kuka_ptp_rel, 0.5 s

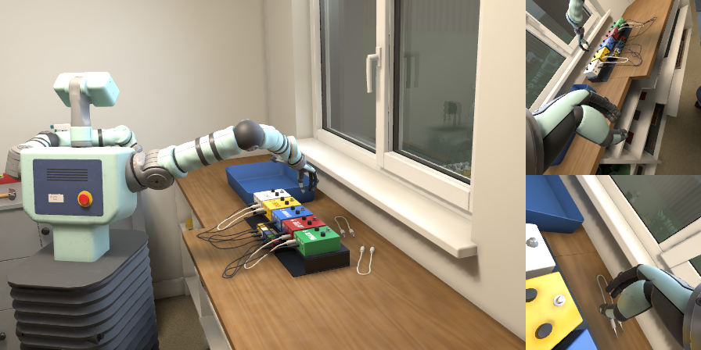R joints 42 113 -56 91 93 -44 63, 456 -644 155, 0 -1 -100, 77 -64 0, 20, tips 13 23 105, 20 56 105, 5 56 105. L joints 93 44 -74 84 131 -67 -22, 535 6 155, 0 0 -100, 4 100 0, 20, tips 13 -23 104, 20 -56 106, 6 -56 105. Torso joints 186. Base. Camera -1486 -941 804, 93 22 -29, 21 -98 -5

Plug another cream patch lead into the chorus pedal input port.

R: PTP_REL {A1 0.50, A2 -3.87, A3 0.94, A4 -8.08, A5 -0.27, A6 -7.82, A7 8.66}
R: GRIP(20.4)
L: PTP_REL {A1 -0.39, A2 0.52, A3 0.08, A4 1.10, A5 -0.77, A6 0.87, A7 0.03}
L: GRIP(20.1)
